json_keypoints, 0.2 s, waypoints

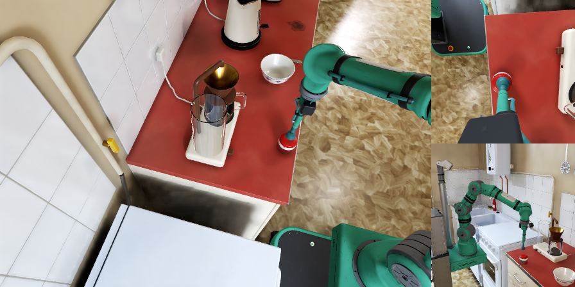R 394 -317 107, 0 6 -100, 99 11 1, 40. Camera 523 209 900, 11 -48 -87, -96 -26 3
{"arm": {"points": [393.4, -323.6, 227.2, 363.7, -320.1, 107.2, 423.4, -313.6, 107.6]}}

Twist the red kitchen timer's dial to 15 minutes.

{"arm": {"points": [390.5, -334.4, 215.6, 361.2, -338.4, 95.6, 420.4, -328.8, 95.7]}}
